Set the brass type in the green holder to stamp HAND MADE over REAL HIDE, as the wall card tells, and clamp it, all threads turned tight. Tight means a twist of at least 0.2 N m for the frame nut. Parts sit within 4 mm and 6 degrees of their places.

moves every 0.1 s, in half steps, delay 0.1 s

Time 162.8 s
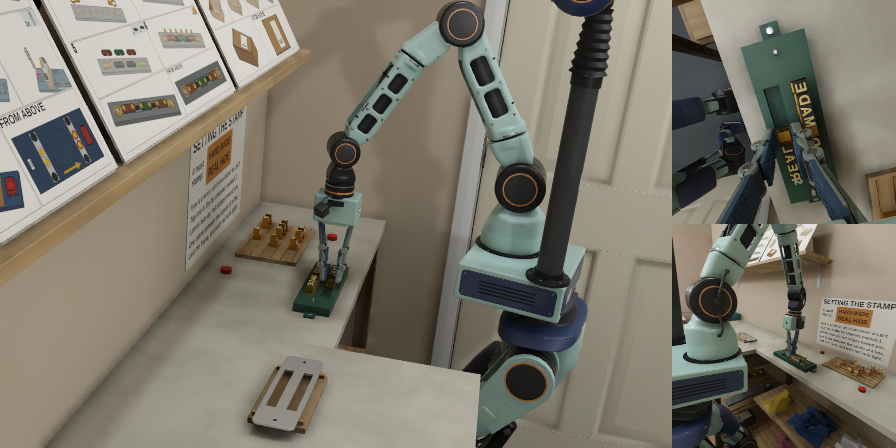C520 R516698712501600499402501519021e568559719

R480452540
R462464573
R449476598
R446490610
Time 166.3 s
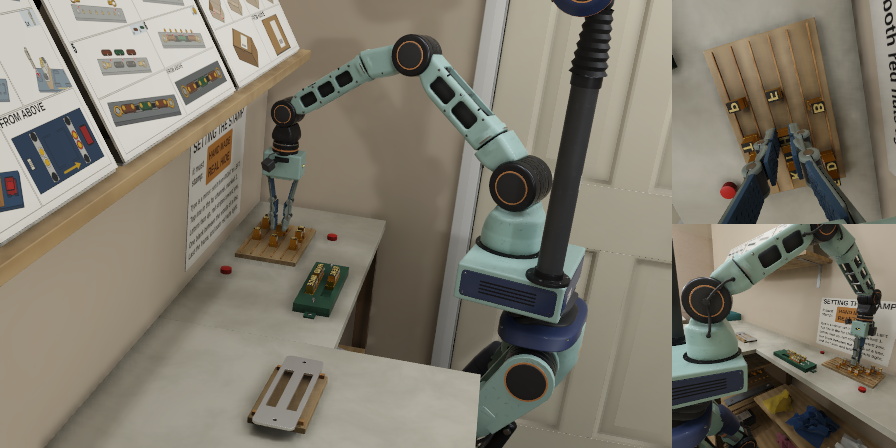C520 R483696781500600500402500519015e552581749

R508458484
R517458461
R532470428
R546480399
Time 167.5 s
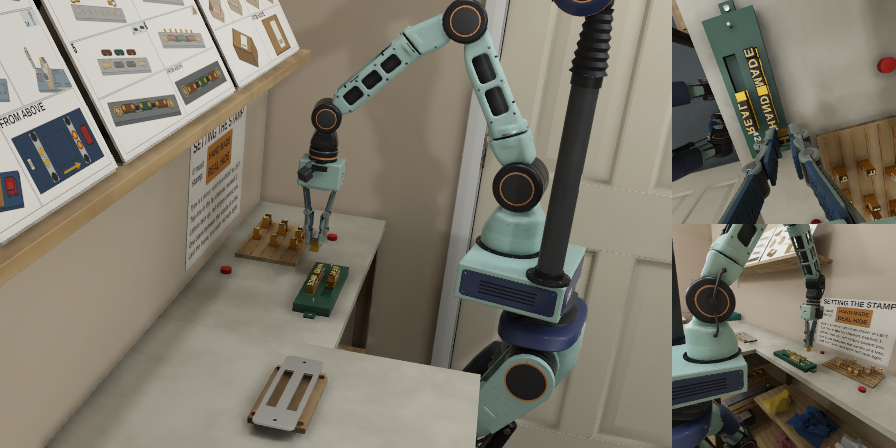C520 R507686727500600501402500519015e572557723

R536528419
R523540451
R511544479
R501538494498500499500
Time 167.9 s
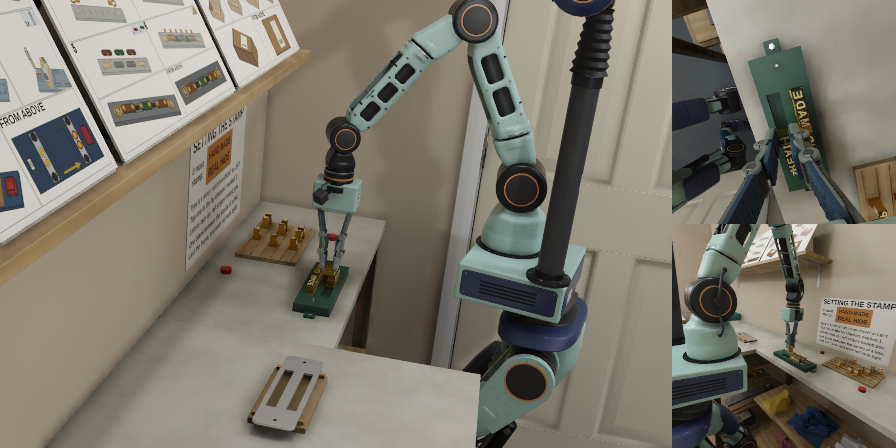C520 R515692709501600501402500519015e573557716

R500522500
hold
hold
hold
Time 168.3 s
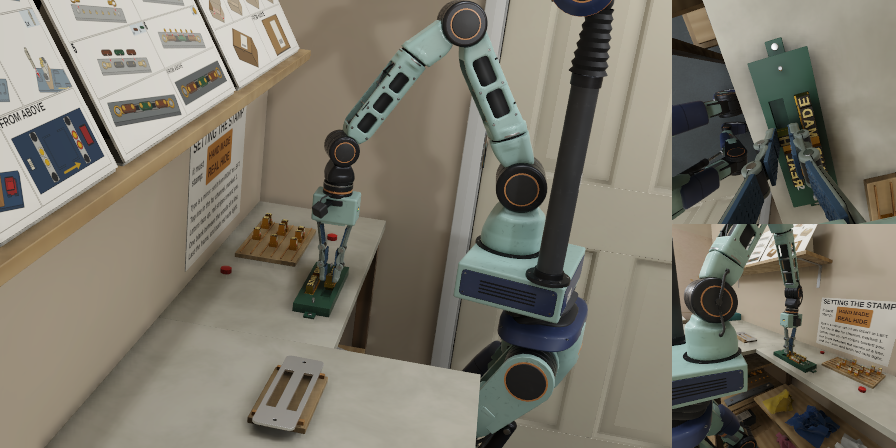C520 R515697708501600500402501519015e569559716

hold
R501502503
R502506504
R502508504
R499506502
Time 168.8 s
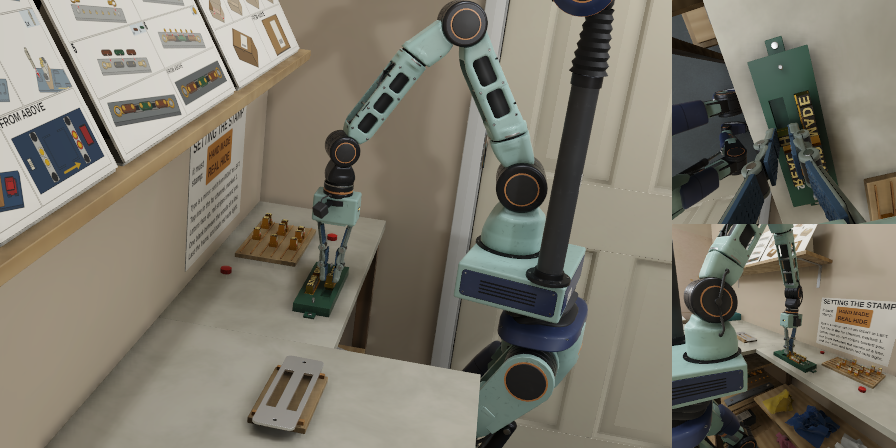C520 R515698708501600500402501519015e568559717

R500504500
R500504500
R500508500
R499510502
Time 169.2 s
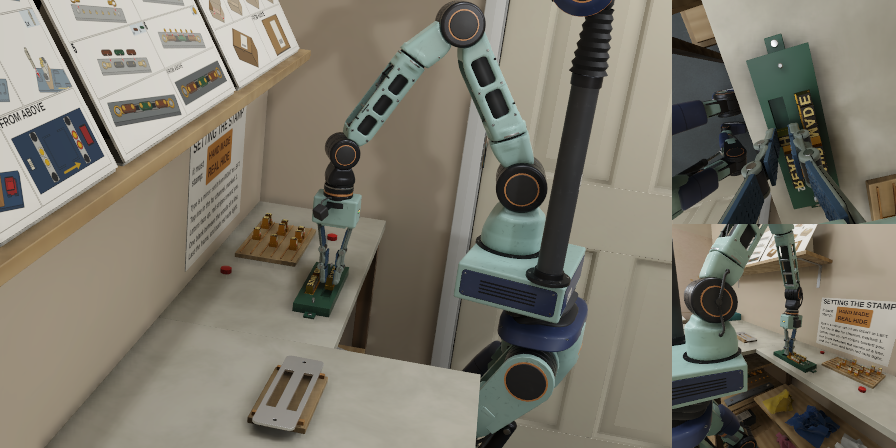C520 R515699708501600500402501519015e567559717

R501508503
R501504506
hold
hold
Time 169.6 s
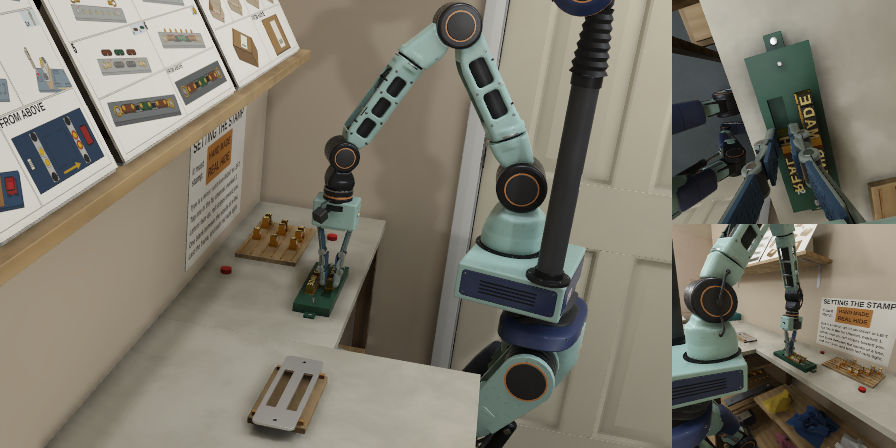C520 R516701709501600500402501519015e566560717

R500500500
hold
hold
hold
R500500500500500500510
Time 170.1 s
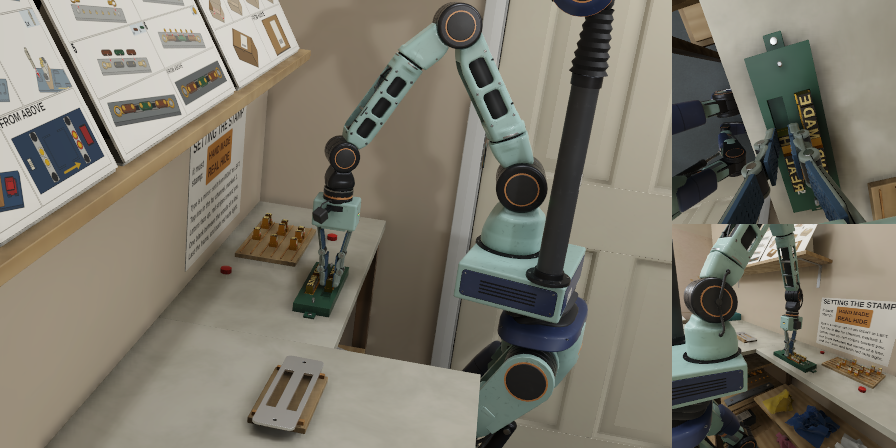C520 R516701709501600500402501519015e566560717

R500500500500500500506
hold
hold
R500492500
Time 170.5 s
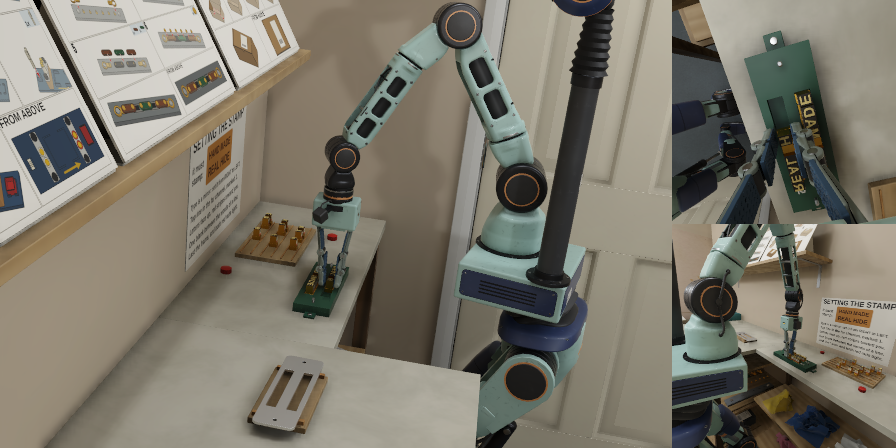C520 R516701709501600500402501519021e566560717

R501476503
R499462509500500500503
R493454519
R482454541
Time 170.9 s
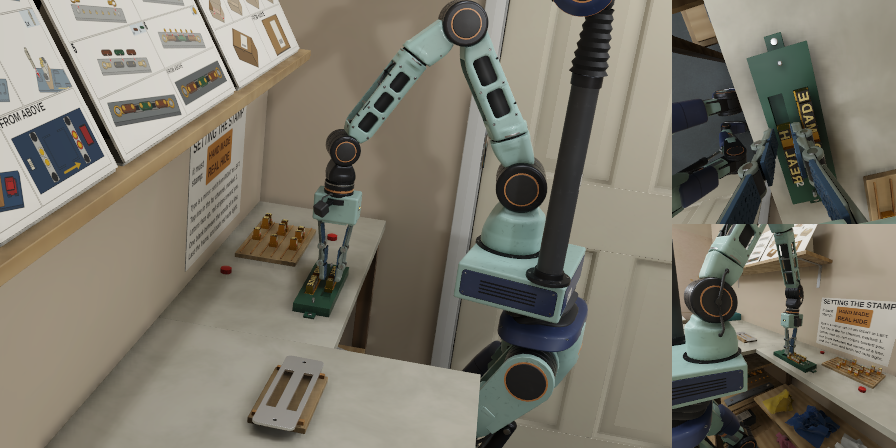C520 R515696710501600500402501519022e570558717

R470464571
R461478598
R456490609
R453498614
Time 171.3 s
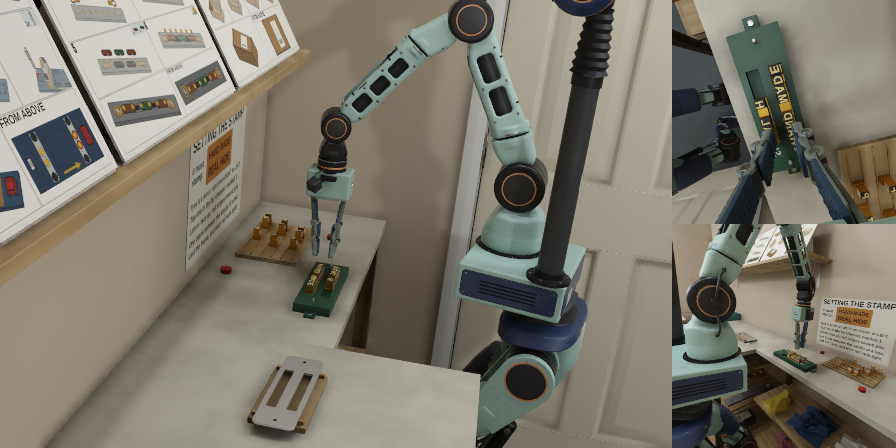C520 R510688724501600500402501519024e572557722

R453500614
R453500614
R454500617
R455502615
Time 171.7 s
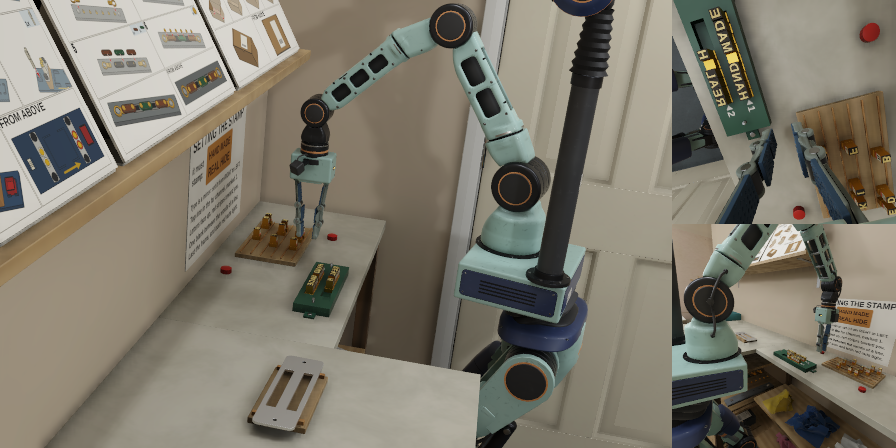C520 R499688752502600499402502519024e564565735

R452502616e471544559
R454506610501500503500
R459514601
R464522588
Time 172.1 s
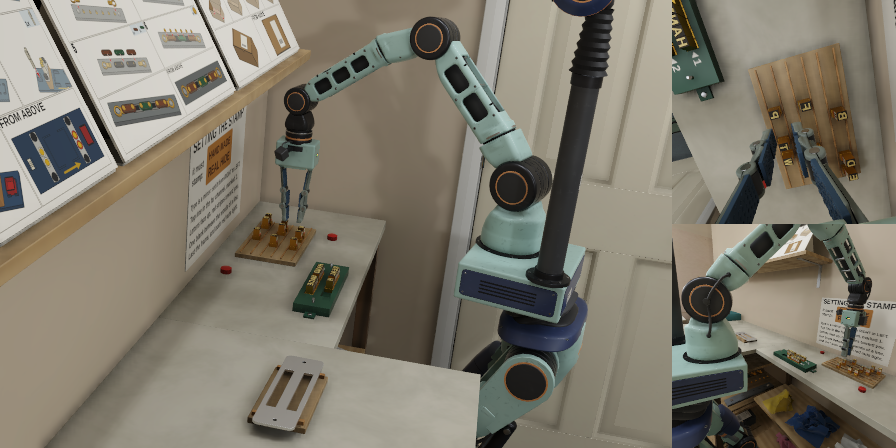C520 R489689777501600499402501519024e557576748

R476528554
R488526528
R495514509
hold
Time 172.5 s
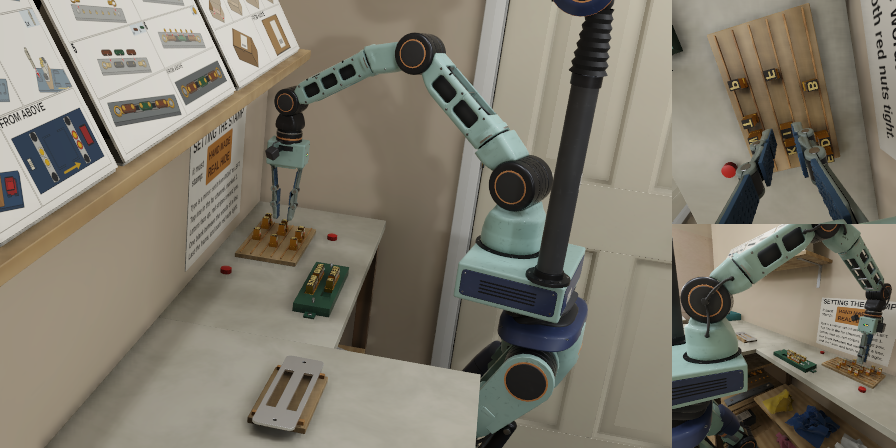C520 R485694788501600499402501519024e553583753

hold
hold
hold
R500512500
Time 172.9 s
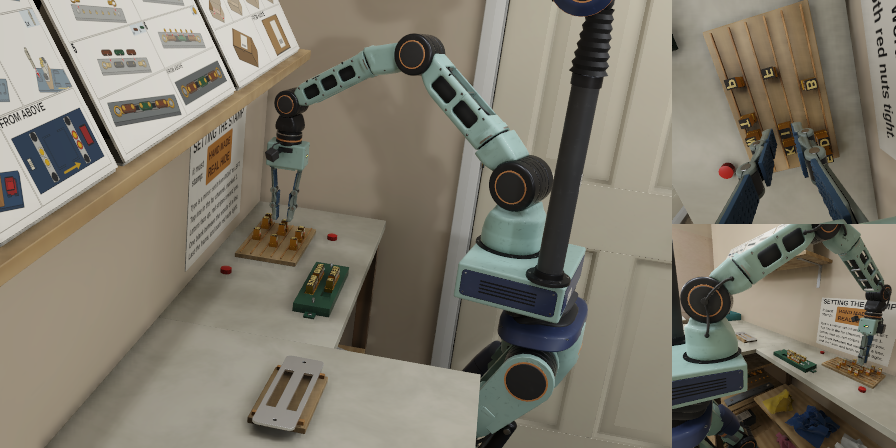C520 R485694788500600499402500519024e553582752

R498526499
R498530499
R501526498
R502516501
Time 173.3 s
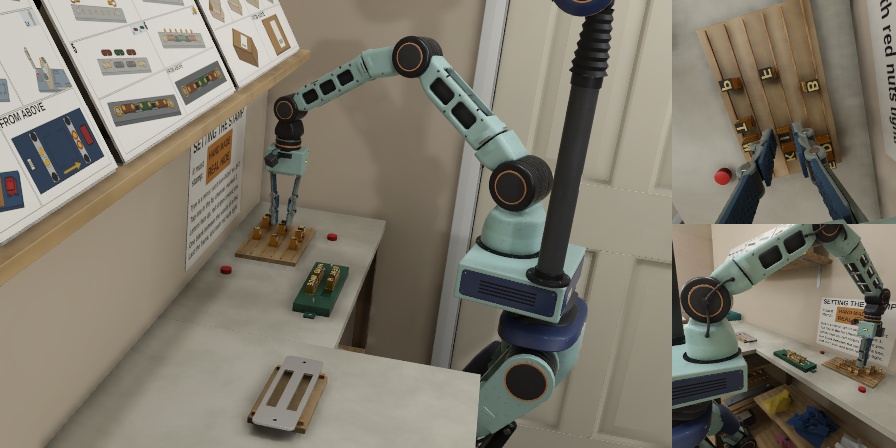C520 R485699787500600499402501519024e552585753

hold
R500500500
R500498500502500501488
hold
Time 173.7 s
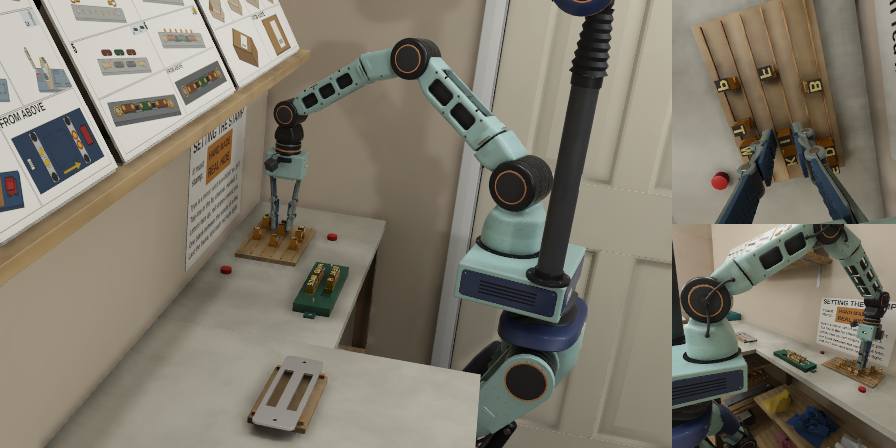C520 R485701787500600500402500519024e552585753

R500500500
hold
hold
hold
R500486500498500499496
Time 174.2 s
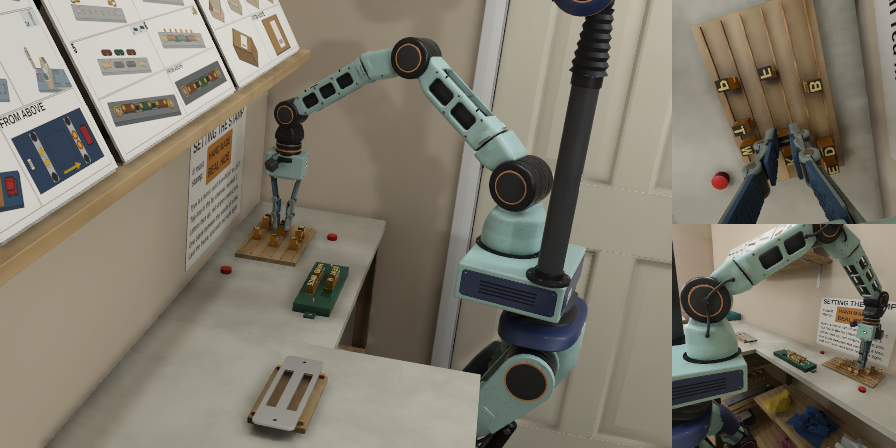C520 R485700787500600500402500519015e552585753

R500470500
R500460500
R500460496
R505458484
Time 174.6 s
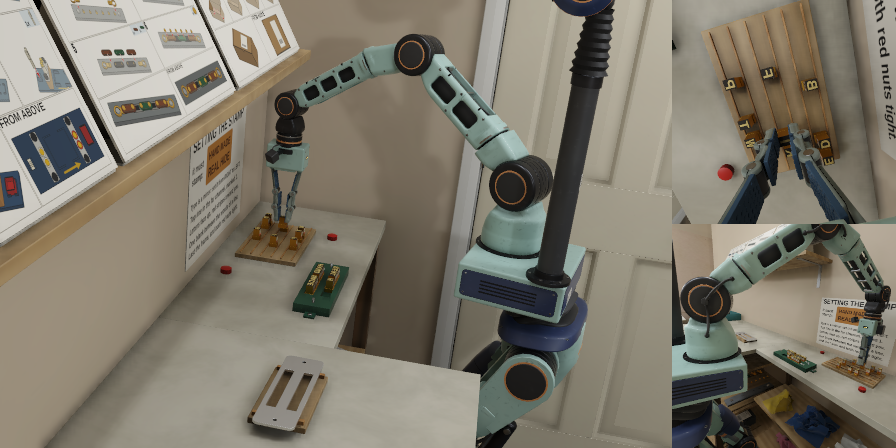C520 R485693787500600500402500519015e554582752

R512460465
R526470431
R535480404
R541490387
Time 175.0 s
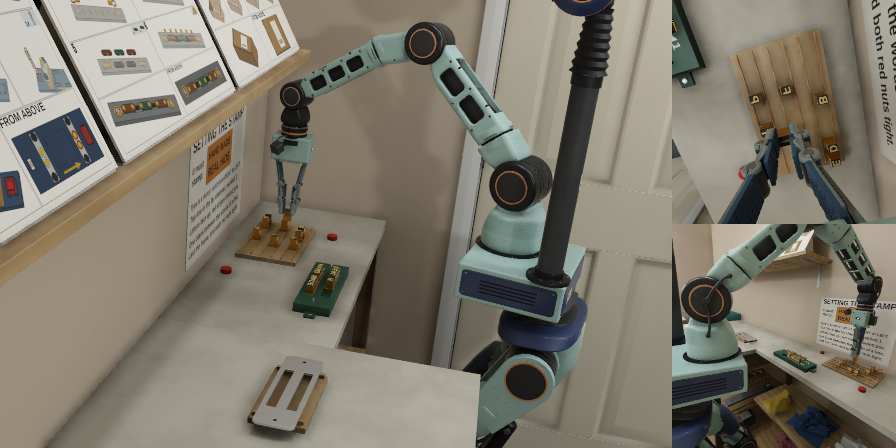C520 R490686773500600500402500519015e559572743

R543496383e533454450
R544500382e535460451
R543498383e530466451
R545500380e531468449
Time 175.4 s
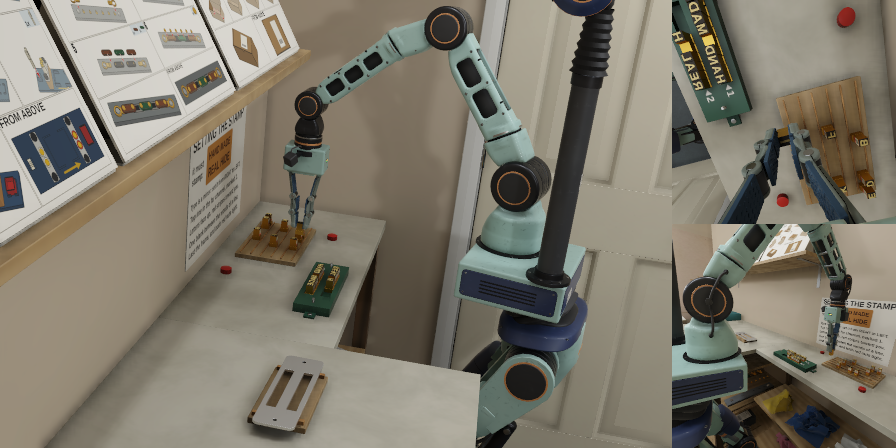C520 R498686751500600500402500519015e565564735

R544500382e529474452
R542500385
R544502382
R542508385
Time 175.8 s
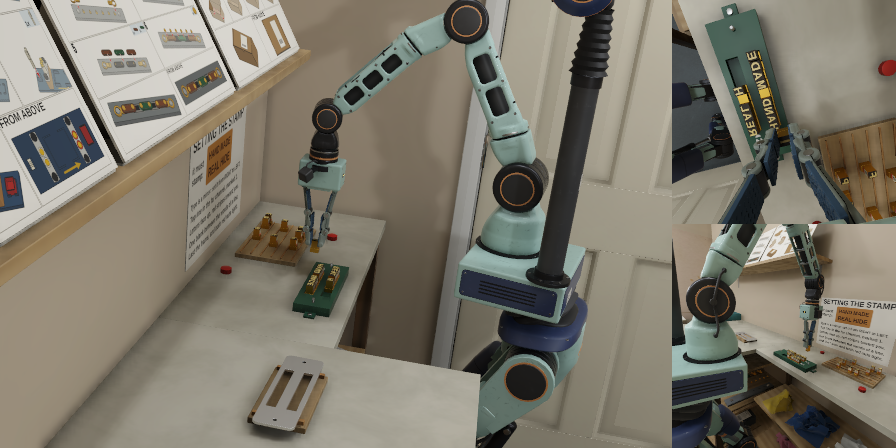C520 R507686726500600500402500519015e572558724

R540516393
R528528423
R517538454
R508542479
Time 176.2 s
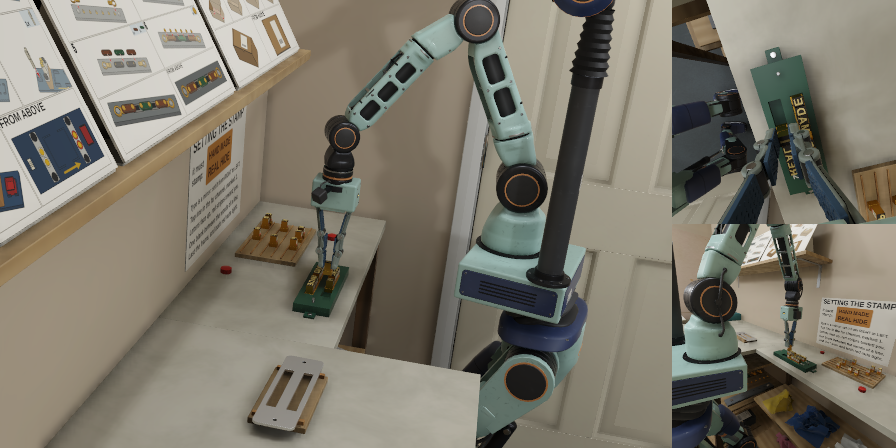C520 R514691706500600500402500519015e574556715

R501538494
R500522500
R500508500500500500500
hold
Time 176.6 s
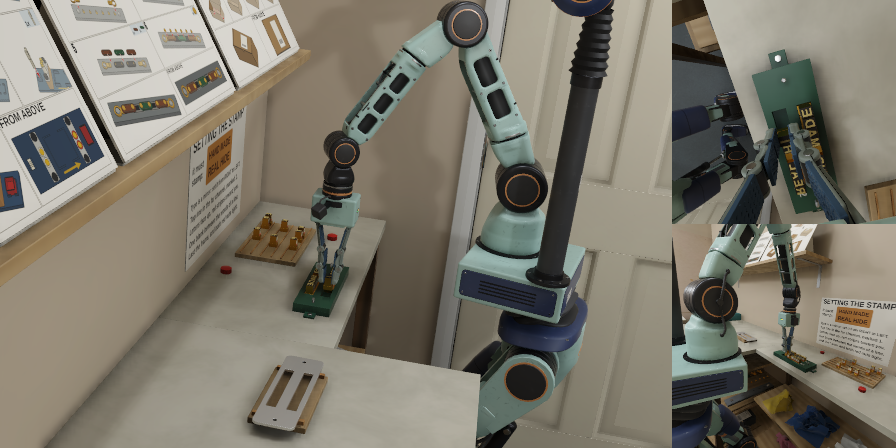C520 R515697704501600500402501519015e569559715

hold
hold
R501502503
R501506506
R500508504
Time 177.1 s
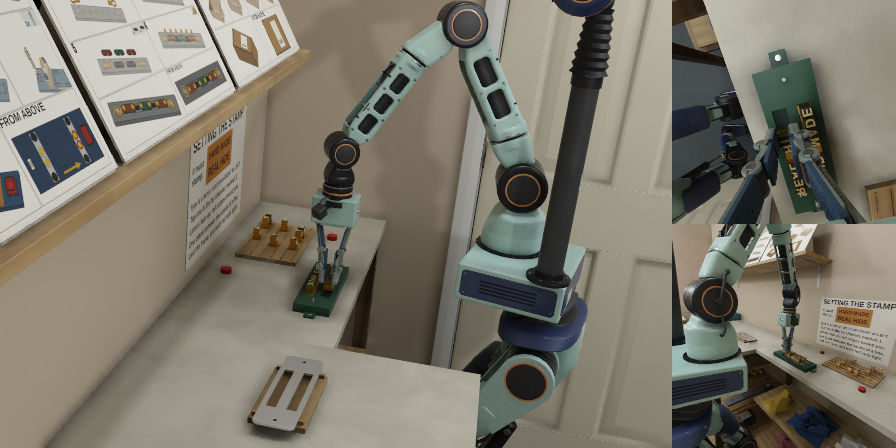C520 R515698704501600500402501519015e568559715

R499506502
R500504500
R500506500
R500508500
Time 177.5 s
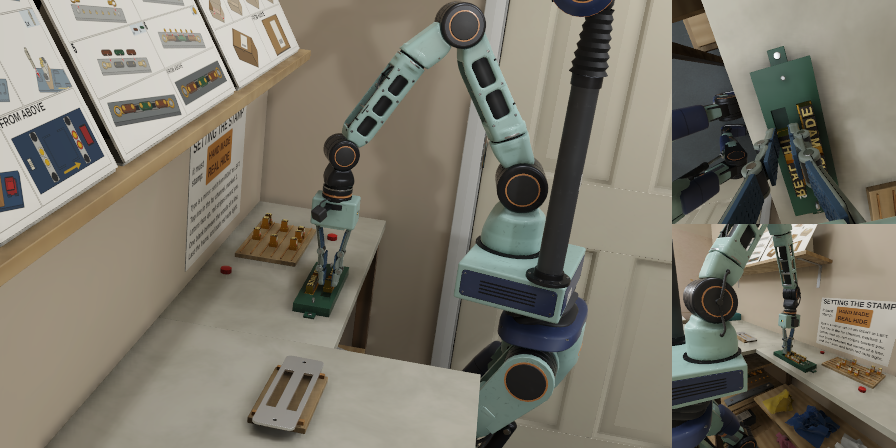C520 R515699705501600500402501519015e567559715

R501508503
R501508506
R501506506
hold
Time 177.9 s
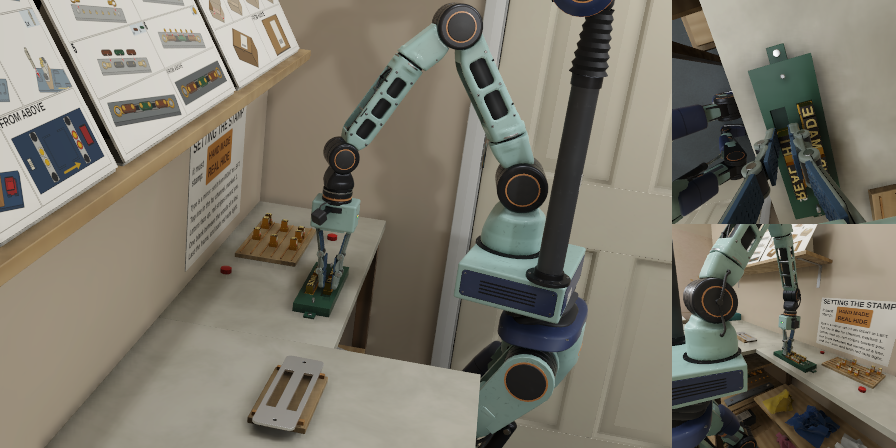C520 R515701705501600500402501519015e566560715

R500500500
hold
hold
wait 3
R500500500500500500510
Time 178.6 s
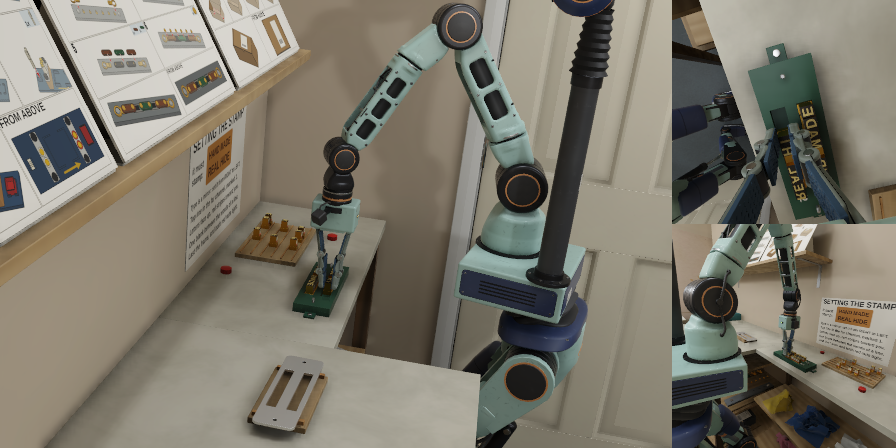C520 R515701705501600500402501519015e566560715

R500500500500500500506
hold
hold
R500494500
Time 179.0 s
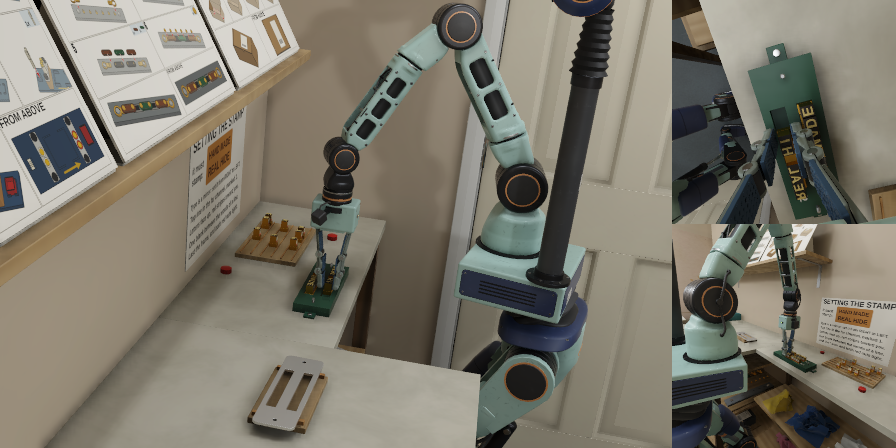C520 R515701705501600500402501519021e566560715

R500478500
R500462504500500500503
R494454517
R481456538
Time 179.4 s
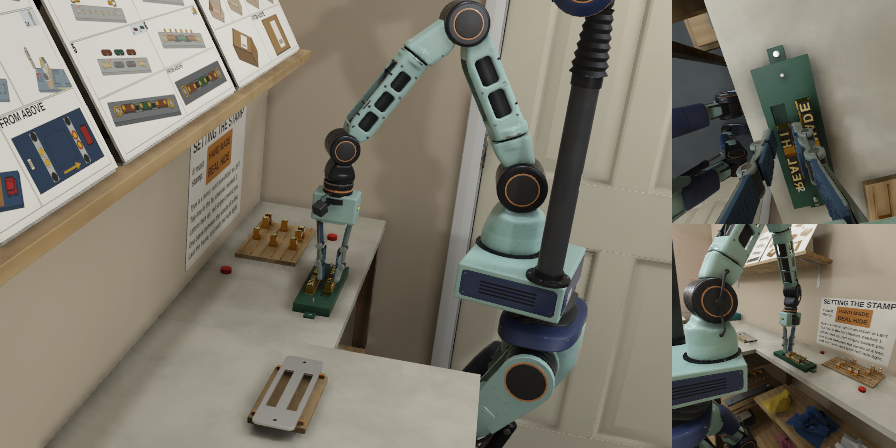C520 R514694707500600500402500519024e571557716

R466464571
R455476597
R449490610500498500500
R446496615
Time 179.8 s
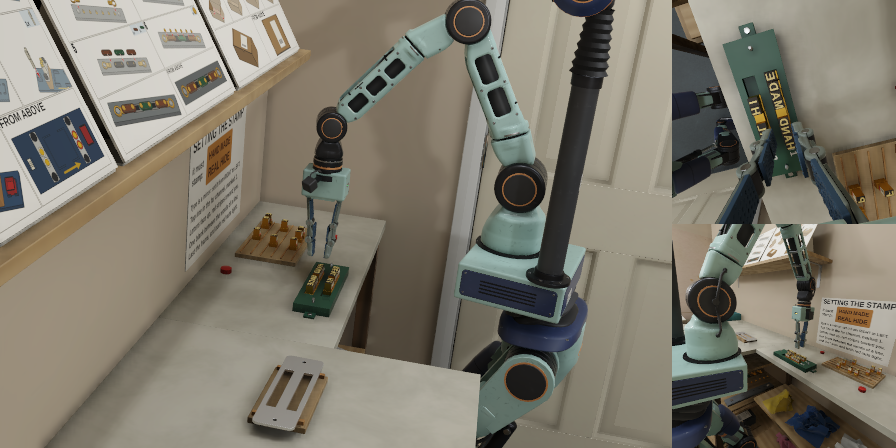C520 R506688726501600499402501518024e570559723

R448500616
R449500614502498501500
R447500617
R446500615502498501500
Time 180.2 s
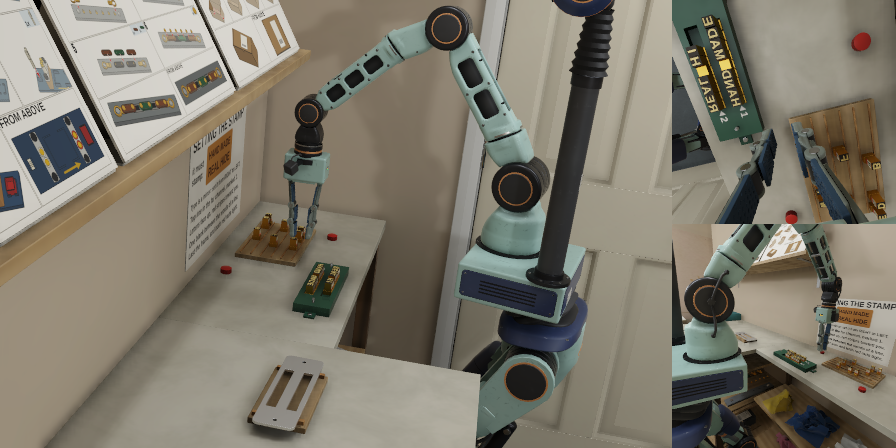C520 R496688748501600499401501517024e564563731

R447500613e467546557
R448500616
R447502613502498501500
R447504609
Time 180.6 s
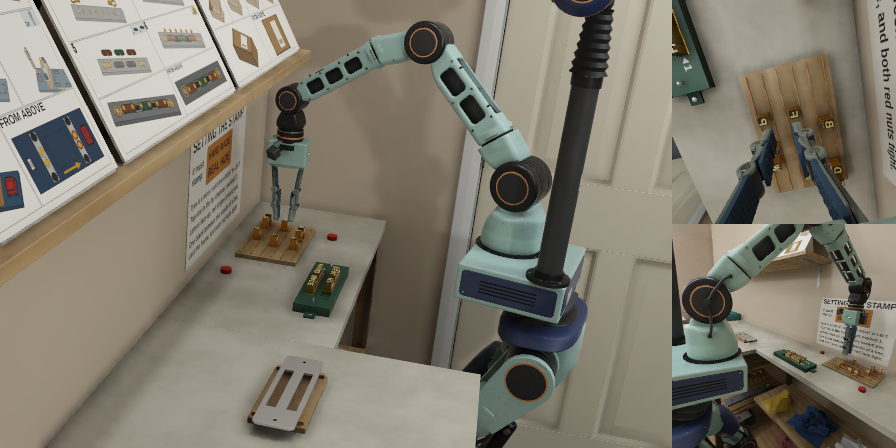C520 R485688773501600499401501516024e557574743

R451512606
R457522593
R471530559
R484528530
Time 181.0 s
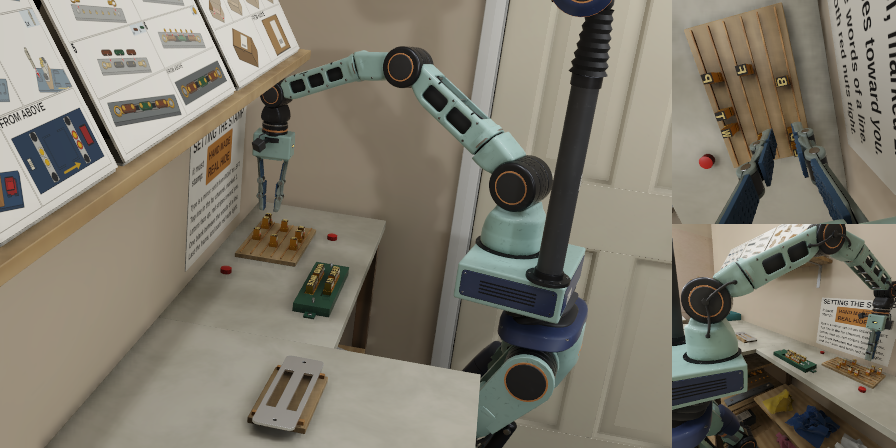C520 R475691794501600499401501516024e548590754

R494514510
R499502502
hold
hold
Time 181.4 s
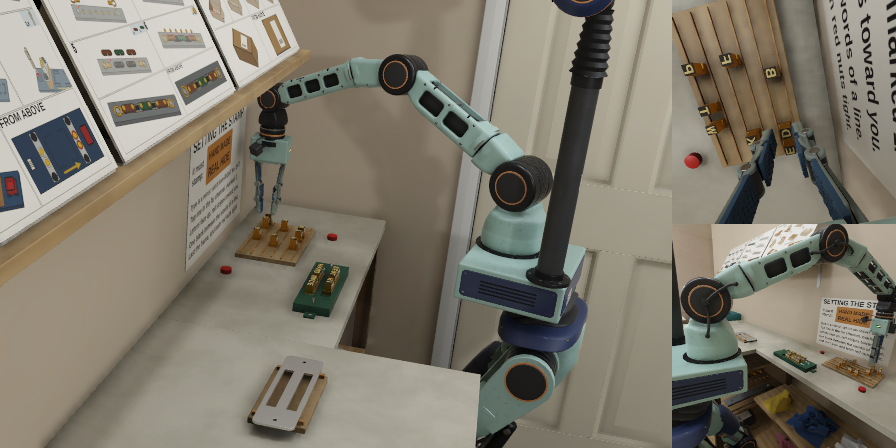C520 R474694797501600500401501516024e546595756

R497514501
R498526499500498500500
R498532499
R500526500
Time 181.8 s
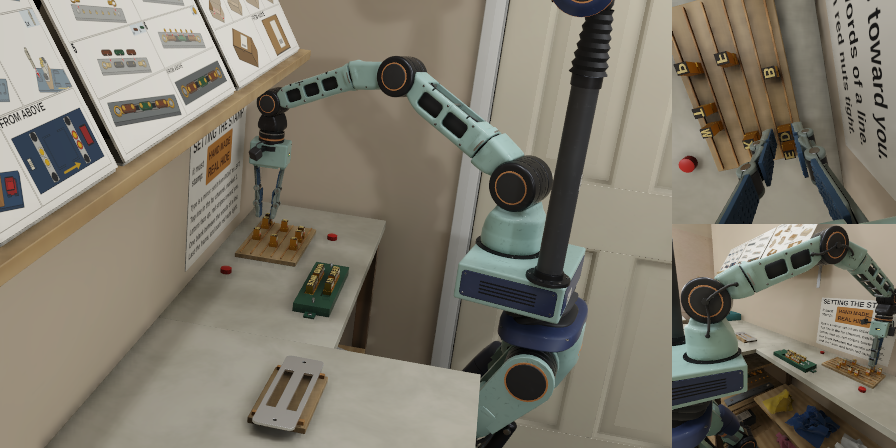C520 R474698797501600500401501515024e545596756

R500514500
R500504500
hold
R500500500500500500488
hold
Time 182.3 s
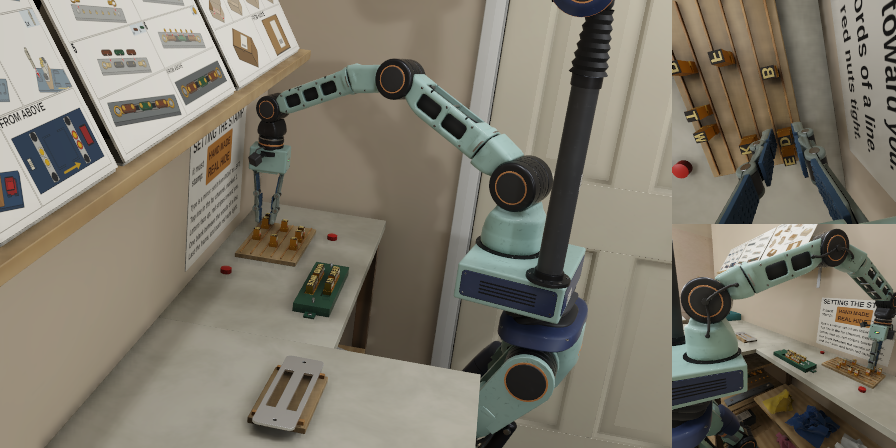C520 R474700797500600500401500515024e545598757

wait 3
R500500500500500500496
hold
hold
R500486500
R500470500
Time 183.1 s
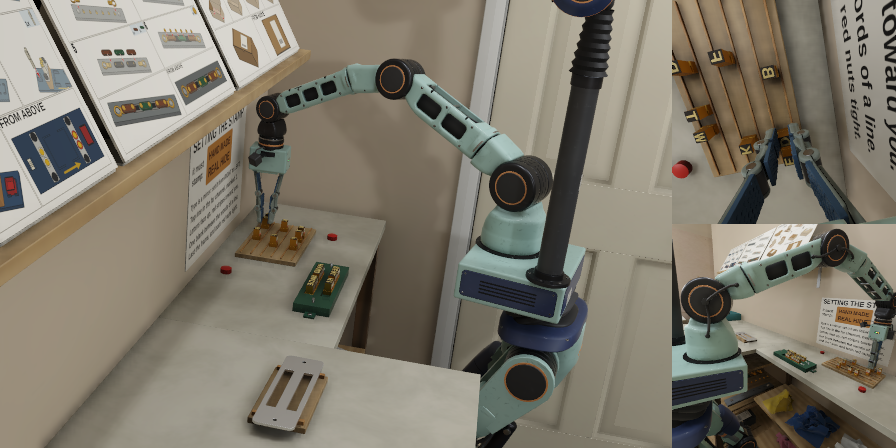C520 R474700797501600500401501515015e545597757

R500460500
R502458497
R508458484
R515460464
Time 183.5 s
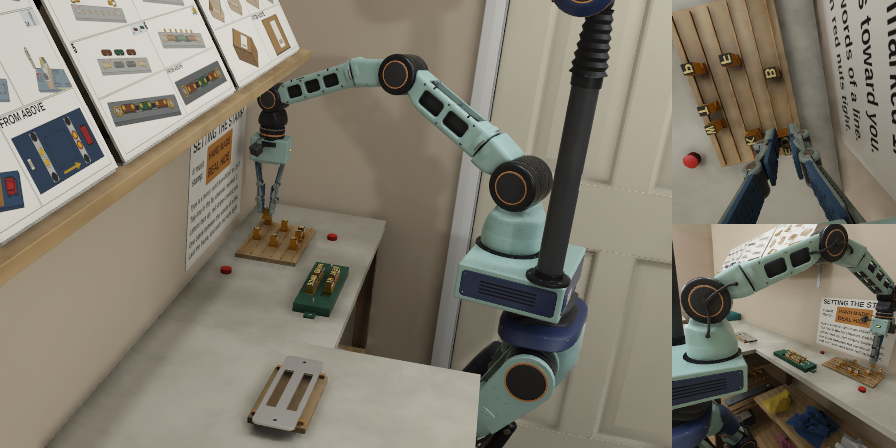C520 R474693797500600500401500515015e546594756

R528470431
R541480403498502499500e540424459
R548488387
R550494388
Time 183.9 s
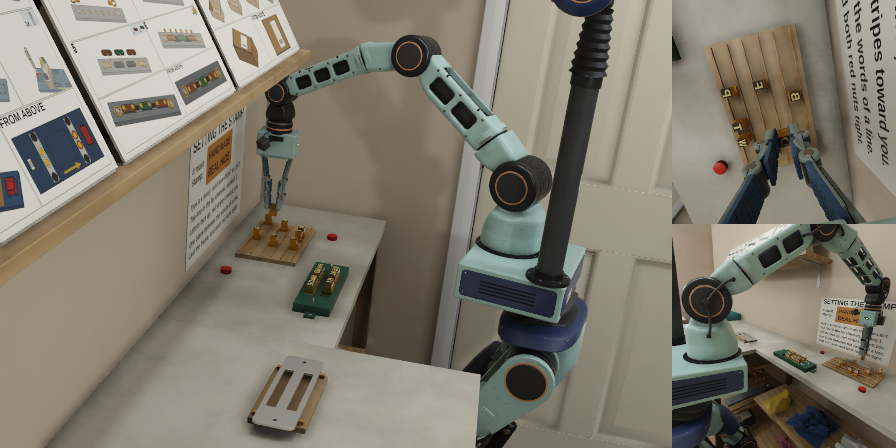C520 R480687782500600500401500515015e553580748

R551500383498502499500
R551500383
R551500383
R551500383499502497500
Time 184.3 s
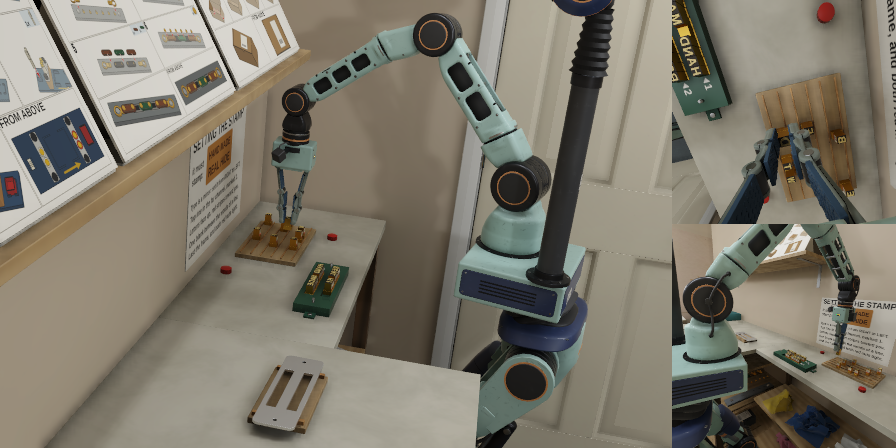C520 R492686754499600500401499516015e563565733

R552500384
R551500386
R551500383498502499500
R551502383
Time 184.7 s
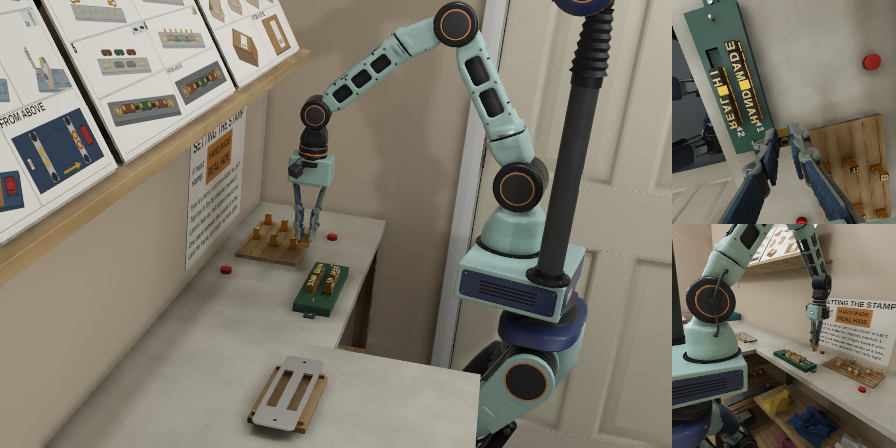C520 R501686732500600501401500517015e568560724

R548508387
R545516396
R534528422
R519538453
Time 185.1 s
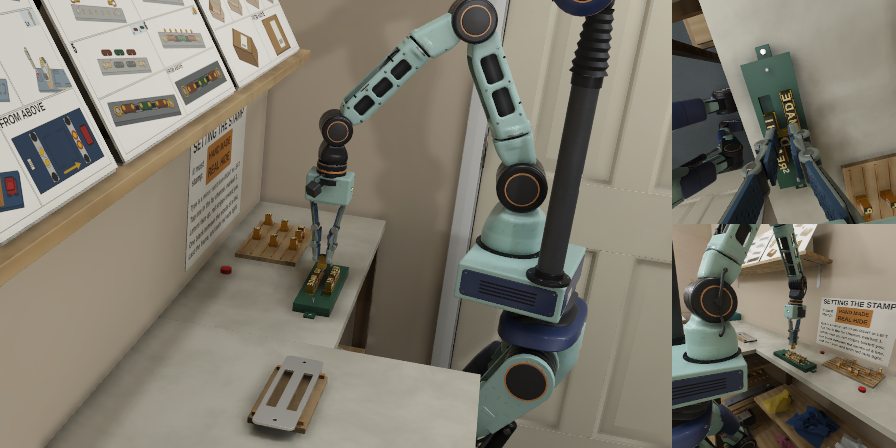C520 R511688707500600501402500518015e573556715

R508542479e473514502
R503538495498502499500
R500522500
hold
